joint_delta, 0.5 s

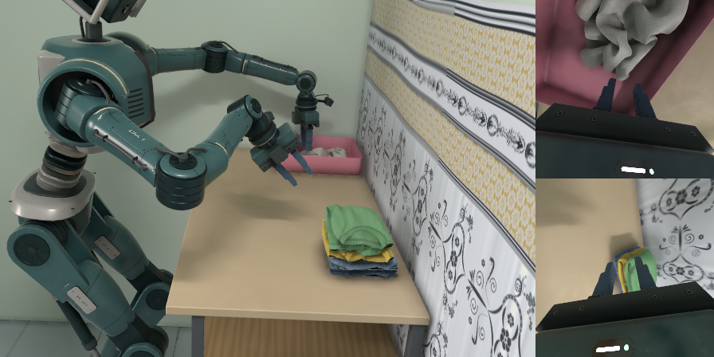R joints 70 46 -70 120 -136 79 -22, 521 -139 166, 67 14 -73, 74 -1 67, 35. L joints 91 41 -104 55 98 -74 -155, 607 369 75, 9 -1 -100, 21 -98 2, 32. Torso joints 340. Base. Camera 341 -1385 646, 8 93 -37, 100 -6 6

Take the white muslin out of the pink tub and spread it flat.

L449487506485487543502500 B500500500
